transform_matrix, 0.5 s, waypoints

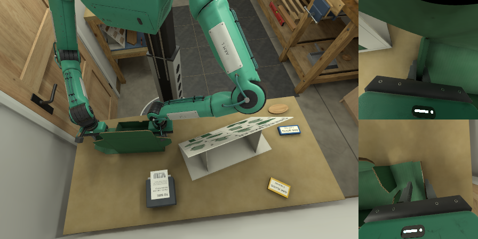R 506 -90 41, 18 10 -98, 36 -93 -3, 33. L 390 199 19, 15 6 -99, 36 -93 0, 9. Base. Camera 668 437 876, -42 -20 -89, -33 94 -6
right matrix: 0.914 0.364 0.181 0.506 0.350 -0.931 0.104 -0.090 0.206 -0.032 -0.978 0.041; gripper: 0.033
left matrix: 0.918 0.365 0.155 0.390 0.360 -0.931 0.060 0.199 0.166 0.001 -0.986 0.019; gripper: 0.009
base: 0.000 0.000 0.000

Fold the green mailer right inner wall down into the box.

right matrix: 0.917 0.356 0.181 0.506 0.342 -0.934 0.102 -0.090 0.205 -0.031 -0.978 0.040; gripper: 0.000
left matrix: 0.918 0.365 0.152 0.389 0.360 -0.931 0.060 0.198 0.164 0.000 -0.987 0.013; gripper: 0.000
